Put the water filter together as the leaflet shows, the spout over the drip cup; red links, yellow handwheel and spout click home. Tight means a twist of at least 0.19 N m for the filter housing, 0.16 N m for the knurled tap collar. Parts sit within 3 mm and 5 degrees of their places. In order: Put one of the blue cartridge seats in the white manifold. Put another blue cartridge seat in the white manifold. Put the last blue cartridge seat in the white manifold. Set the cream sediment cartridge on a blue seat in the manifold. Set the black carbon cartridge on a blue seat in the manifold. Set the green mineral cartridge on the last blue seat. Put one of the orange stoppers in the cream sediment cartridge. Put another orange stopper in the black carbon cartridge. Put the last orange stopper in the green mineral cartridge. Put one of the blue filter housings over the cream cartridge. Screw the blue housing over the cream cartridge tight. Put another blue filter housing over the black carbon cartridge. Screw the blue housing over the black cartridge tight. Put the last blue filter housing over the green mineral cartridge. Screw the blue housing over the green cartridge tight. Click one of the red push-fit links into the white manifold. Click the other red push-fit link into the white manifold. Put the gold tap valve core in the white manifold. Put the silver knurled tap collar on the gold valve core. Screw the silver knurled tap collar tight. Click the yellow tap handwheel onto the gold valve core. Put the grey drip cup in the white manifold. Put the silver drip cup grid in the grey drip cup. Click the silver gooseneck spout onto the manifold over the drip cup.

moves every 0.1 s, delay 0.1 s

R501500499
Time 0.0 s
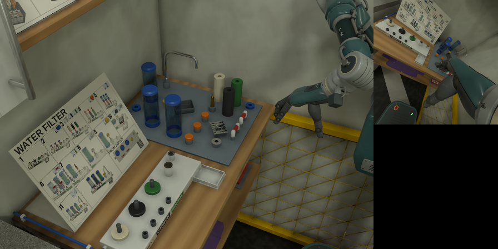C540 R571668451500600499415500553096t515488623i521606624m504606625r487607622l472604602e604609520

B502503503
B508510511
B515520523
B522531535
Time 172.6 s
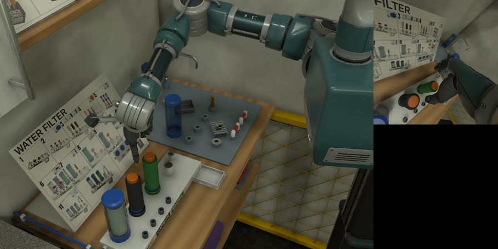C540 R462683453500600499481500598081t514499624i524595626m506594625r490541565l479539559e504605495

R518499552501484500500e537499554
R518500552500484500500e543500553
R518500552500483500500e548497549
R518499552500483500500
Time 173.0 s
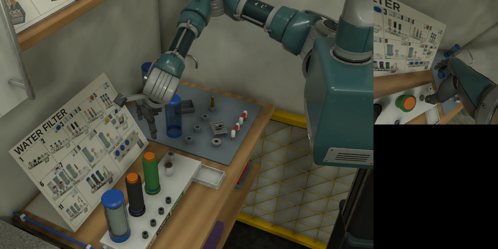C540 R469683475500600500458500591081t514499624i524595626m506594625r490540566l479539559e520602518

R518499551500483500500
R518499552500483500500e566515540
R517499552501483501500e571517535
R518500552501484501500e571520526
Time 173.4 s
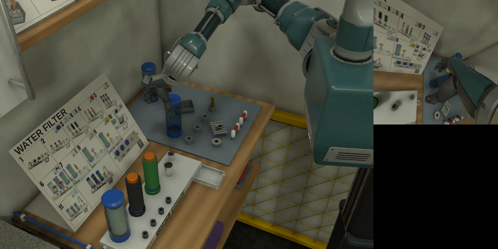C540 R477683501500600499434501575081t514499624i524595626m506594625r490540566l479539559e552606540

R517500551500484500500e572521520
R516500548500484500500
R513506538501488501500
R509512524501492501500
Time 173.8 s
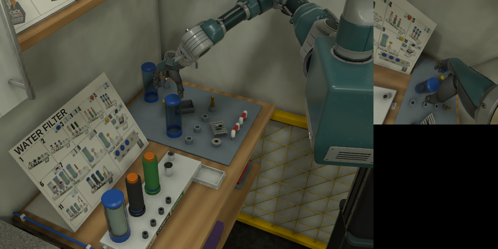C540 R484683523500600500419501558081t514499624i524595626m506594625r490541566l479539559e577613546

R504514510
R501512502500499500500
R500507499
R501502499
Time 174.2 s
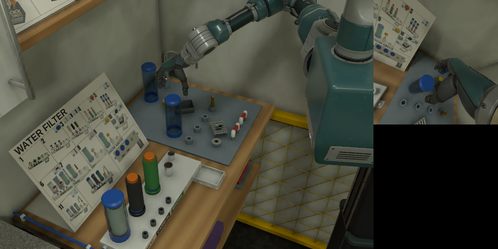C540 R485689527500600500416500554081t514499624i524595626m506594625r490541566l479539559e578614546

hold
hold
hold
hold
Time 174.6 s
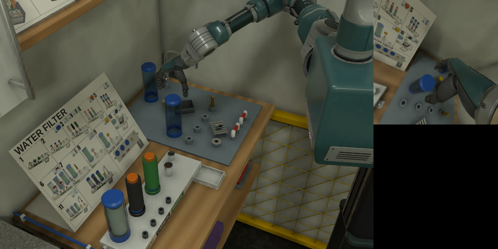C540 R485689527500600500416500554081t514499624i524595626m506594625r490541566l479539559e579614546

hold
hold
R500499498
R500499497
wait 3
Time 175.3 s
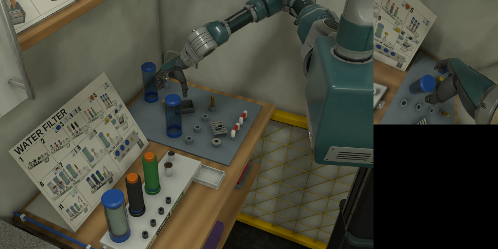C540 R485689527500600500416500554081t514499624i524595626m506594625r490541566l479539559e578614546

R501508499t501505500i500497500m500495500
R500516500
R500520500t500505500i500497500m500495500
R500518499t500505500i500497500m500495500
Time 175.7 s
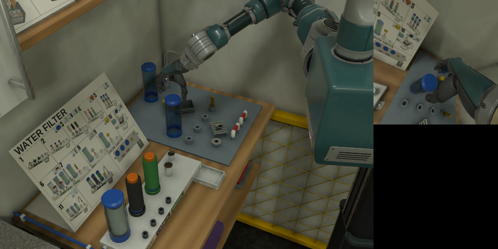C540 R485693527500600500416500554073t515503624i524592626m506590625r490541566l479539559e577614546

R500514498t500505500i500497500m500495500
R501510498t500505500i500497500m500495500
Rt500504500i500497500m500495500
Rt500504500i500497500m500495500
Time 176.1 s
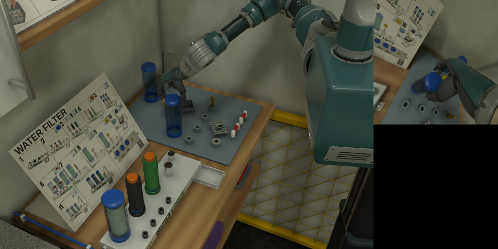C540 R484699527500600500416500554063t515509624i524589626m506584625r490541566l479539559e574615545

R501499499t500504500i500497500m500495500
Rt500504500i500497500m500495500
Rt500499500i500496500m501500500
hold
Ri500496500
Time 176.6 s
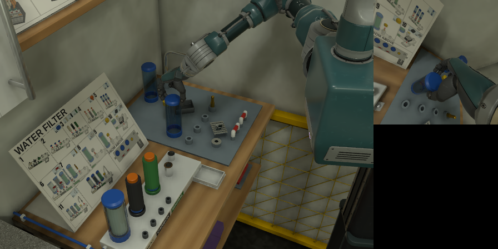C540 R484699527500600500416500554056t515511624i523583626m506581626r490541566l479539559e574615545

Ri500496500
Ri500496500
R501500499500499500500i500495500
Rt500508499i500496499m499496499
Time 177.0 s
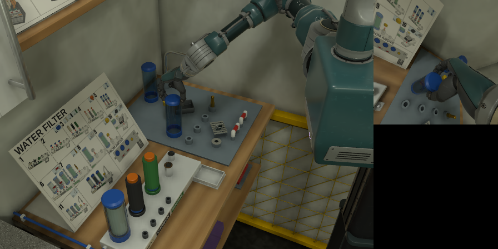C540 R484699527500600500416500554055t515510624i524579626m507581625r490541566l479539559e574615545

R501500499500500500500t501525496i499489498m499488497r500500497l500501498
R501497498t503540490i498482496m499482495l501500497
R501487498t504542488i498479495m500480494r500500497l501501497
R500475497t504543487i498476494m500478493r500500497l501501498
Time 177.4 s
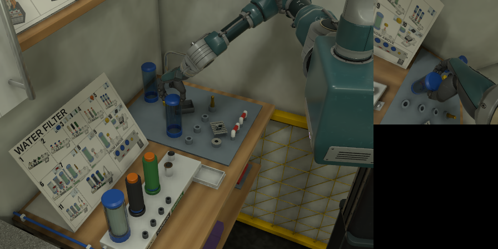C540 R484698527500600500416500554050t515514624i524578625m506579625r491540563l479539556e575615546

R499462492500498500500l500500498
R497454486500495500500r499500497l500500498
R494454475500492500500i497477495r499500497l500500498
R492460466500489500500
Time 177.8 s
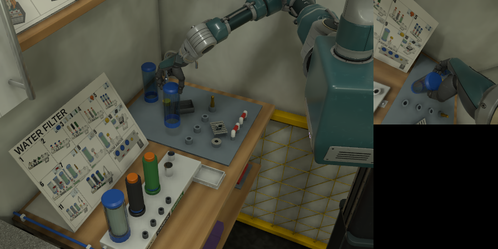C540 R483683523500600500414500550049t515513624i524578625m506578625r490540560l479540554e578614546

R489468457500486500500m499479494r500501497l500501498
R488474453500485500500
R487477450500484500500
R488479451500484500500r500501499l500501499e471485494
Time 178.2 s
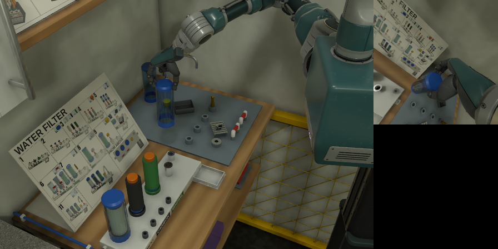C540 R478669503500600500404500529049t515513624i524577625m505578625r490541557l478541552e568610545

R488479450500484500500e471485494
R488478450500484501500e468486490
R488479450500484500500r500501499e468486489
R487479451500484500500e468484487
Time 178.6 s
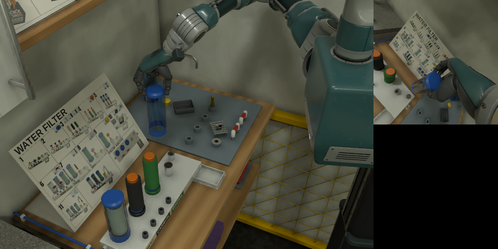C540 R473662485500600500400500509049t515513624i524577625m505578625r490542557l478542551e558605542

R487479451500484500500
R488479450500484501500
R488478450500484501500
R488479450499484500500
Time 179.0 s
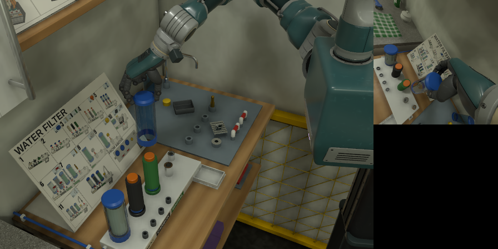C540 R467653464500600501401500485049t515513624i524577625m505578625r490543556l478542551e543598535

R487479451499484500500e470485477
R487481451500484500500e471486476
R488488453500485501500e471492474
R490501457500486500500e473500476
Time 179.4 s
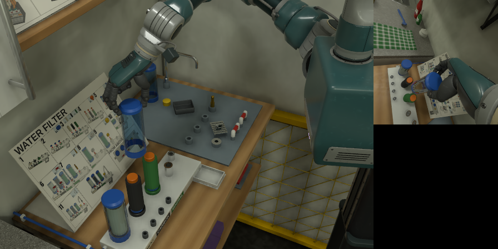C540 R461645441500600500408500460049t515513624i524577625m505578625r490543556l478542551e527591522

R494515471499491500500e481507484
R498523486499496501500e490511494
R501522497
R502514500
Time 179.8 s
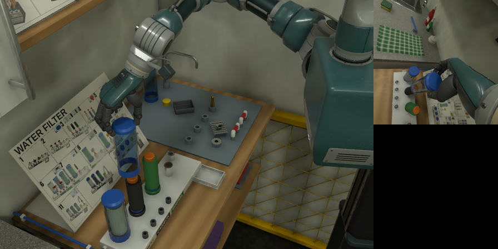C540 R459653434500600500412500452049t515513624i524577625m505578625r490543556l478542551e521594518

R501506499500500500500
hold
hold
hold
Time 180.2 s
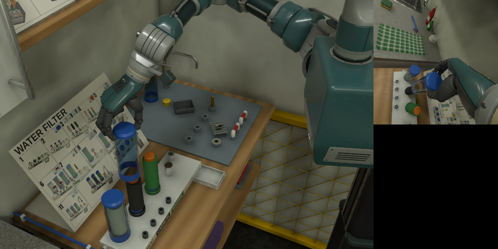C540 R459654434500600500412500452049t515513624i524577625m505578625r490543556l478542551e521595517

hold
hold
hold
R502506498501500499500
R502513498502500499500
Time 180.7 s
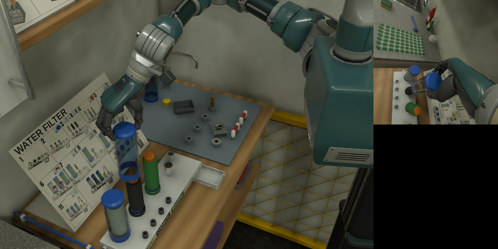C540 R459654434500600500412500452049t515513624i524577625m505578625r490543556l478542551e521595518

R502516498502500499500
R502515498
R502516498
R502519499
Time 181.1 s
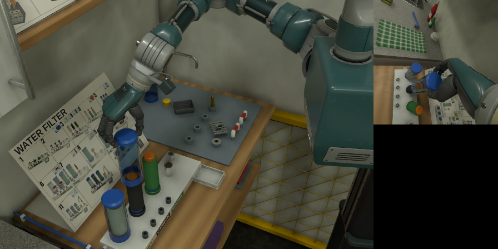C540 R459661434501600502412502452049t515513624i524577625m505578625r490543556l478542551e520598517

R501524499
R501531499e495515497
R501535498e495515497
R501535498
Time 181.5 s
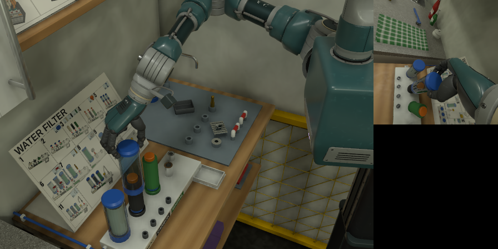C540 R459671434502600502412502452049t515513624i524577625m505578625r490543556l478542551e518603516

R501532499
R501528499
R502521499
R502513499
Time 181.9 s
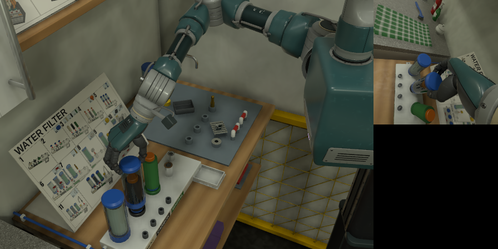C540 R459686434502600502412502452049t515513624i524577625m505578625r490543556l478542551e516612515

R501505499
hold
hold
hold
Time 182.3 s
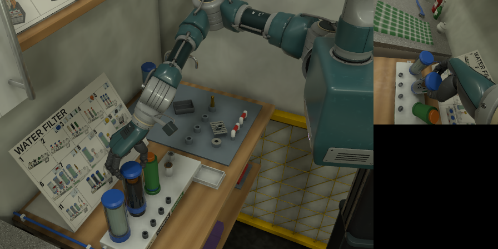C540 R459689434501600502412502452049t515513624i524577625m505578625r490543556l478542551e516613515

hold
R502503499
R502506499499500500500
R502507499
R501505499
hold
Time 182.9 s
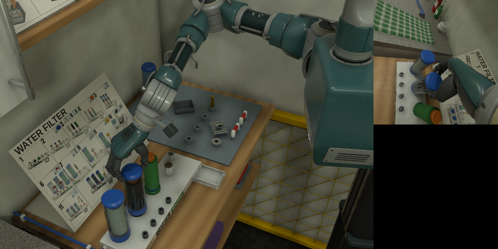C540 R460691434501600501412502452049t515513624i524577625m505578625r490543556l478542551e516615515

hold
hold
R501500499500505501500t504537490i497480496m502482495
R501500500499512501500t503533492i497482497m502484496e500504500
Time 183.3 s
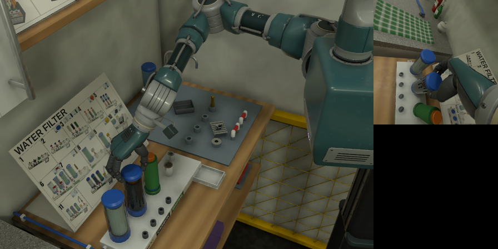C540 R459692434501600501411501454050t514513624i524578625m506578625r490543556l478542551e516616515

R501500500500527501500t503530493i497483497m501486496
R501500499500542500500t503527494i497484497m500487496e487513483
R501500499500550500500t502526495m500487497
R501500499501551500500t502524496i498485498e478515465
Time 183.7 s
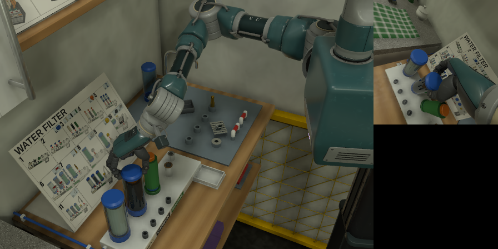C540 R459692434501600499400501496050t515513624i523578626m507579625r490543556l478542551e514619512

R501500499501551500500m501488497
R502500498501551500500t502523496i498486498e480514460
R502500498501551500500i498487498m501489497
R502501498501551499500e483503458
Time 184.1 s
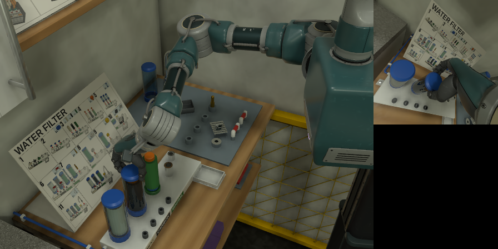C540 R459692434500600499429500571051t514513624i523578626m507579625r490543556l478542551e504627493

R502501498501551499500e484493458
R502500498501548499500t503522497e488494464
R502500498501531500500
hold
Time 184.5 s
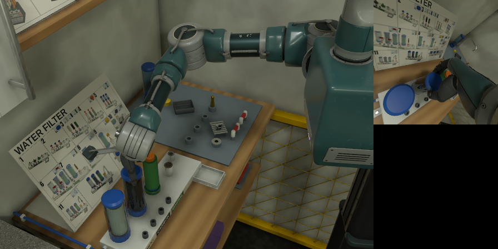C540 R460692434500600500481500598051t514513624i523578626m507579625r490543556l478542551e500625482

Rt504522497i498487498
hold
Rt502517498i498490499m500492499
R501501497500499499500t500506500i499497500m500497500
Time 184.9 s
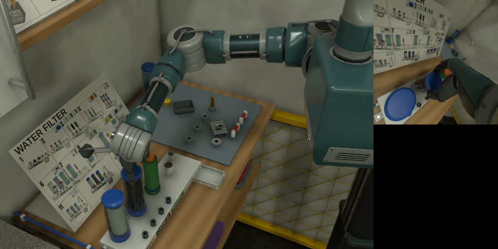C540 R460692434500600500485500599051t515513624i523578626m508579625r490543556l478542551e500625480

R501501497500498499500t499499500i500501500m500501500e499497498
R501501498500498500500t499498500
R501501498500497500500t499498500i500501500m500501500
R501500498500493500500t500497500i500501500m500501500
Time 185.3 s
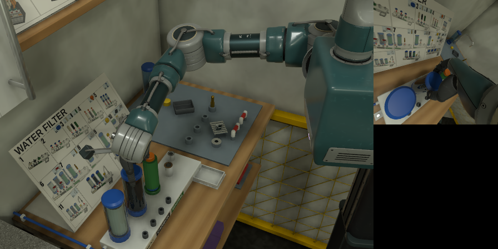C540 R460692434500600500482500598056t515511624i523581626m507582625r490543556l478542551e499624480

R501499499500487500500t500495500i500505500m500505500r500499501l500499501
R501499499500471500500t500494500i500508500m500507500r500497503l500500503
R501499500500455500500t500496500r500498506l500499504e507482528
R501499500500446500500t500499500i500502500m499502500
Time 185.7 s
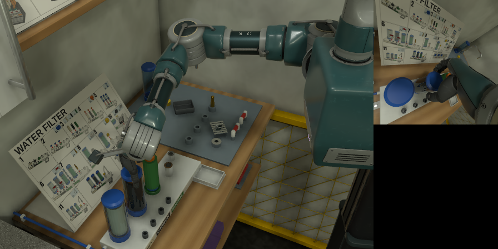C540 R460692434500600500445500584068t514505624i523589626m507588626r490540559l478541554e501620487

R501499500499444500500r500500503l501498505e515480539
R501499500499445500500r500500502l501498503
R501499499499445501500r500500502l501499503e522486541
R501500499499444501500m500499500r500500502
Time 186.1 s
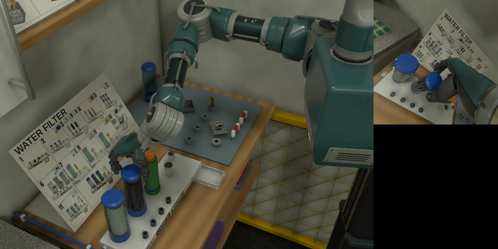C540 R460692434501600500402501518068t514506624i523588626m506589626r490540563l479539558e508613503

R500499499499445500500r500500502e522486532
R500499499499449500500r500500502l500500501
R500500498499453500500e508473507
R500500499499461500500e500465493
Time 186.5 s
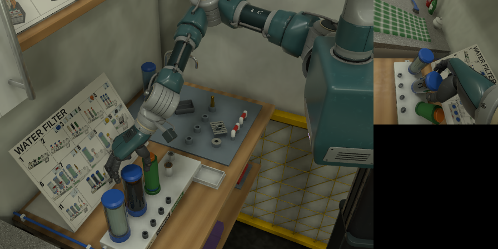C540 R460693434501600501416502446067t514506624i523588626m506588626r490540566l479539560e514605512

R498498499498472501500
R498498499499480501500
R499499500500482501500e500503501
R500499499500482500500
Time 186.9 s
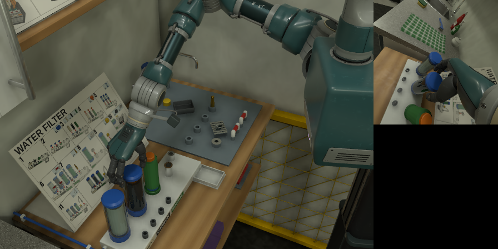C540 R459692434500600501440500420067t514506624i523588626m506588626r490540566l479539560e513597508

R502500499500481500500e506540517
R502500499500476500500e507552517
R501500499500468500500e505558508
R501499499499463500500e499552496
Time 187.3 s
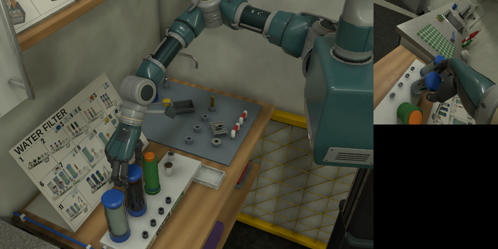C540 R459692434500600501471501404067t514506624i523588626m506588626r490540566l479539560e516616514

R501500498500456501500
R501500498500449501500
R500499498500445500500e475512458
R501500498500444500500
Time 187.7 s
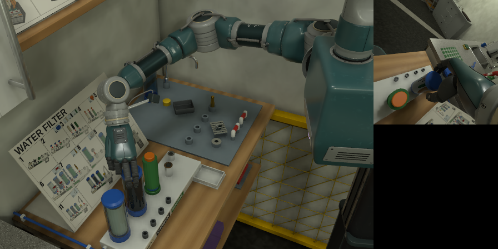C540 R459692434500600500540500408067t514506624i523588626m506588626r490540566l479539560e509628503

R501499498500444501500e473498447
R502500498501444501500e476491445
R501499499502444501500
R501499499502445501500e485492449
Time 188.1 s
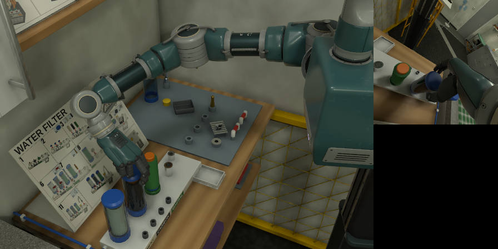C540 R460692434500600498594499465067t514506624i523588626m506588626r490540566l479539560e500626483

R500498499502460501500
R500498500502481501500
hold
hold
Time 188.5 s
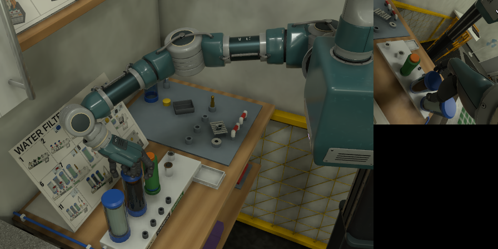C540 R460692434501600499600499501067t514506624i523588626m506588626r490540566l479539560e498624474

hold
R501499498
hold
hold
